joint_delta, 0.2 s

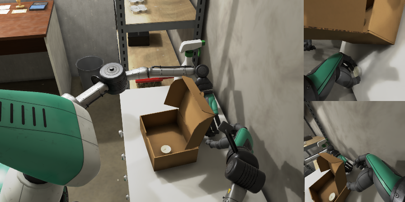R joints 111 27 -53 79 -79 64 -141, 641 47 200, -30 72 -62, 89 44 8, 58, tips 15 10 124, 21 83 125, 4 84 126, -12 84 122, -28 86 109. L joints -53 136 80 57 143 -80 -115, 702 234 19, 40 -23 -89, 43 90 -4, 29, tips 15 -24 124, 21 -70 126, 4 -67 125, -12 -63 122, -28 -64 109. Torso joints 50. Camera 371 -446 795, 11 74 -66, 99 -15 0

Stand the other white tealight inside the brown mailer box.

R500500500500500500500501t500500500i500500500m500500500r500500500l500500500 L511506502487501486505485t501489498i500510498m500502499r500500500l500500500
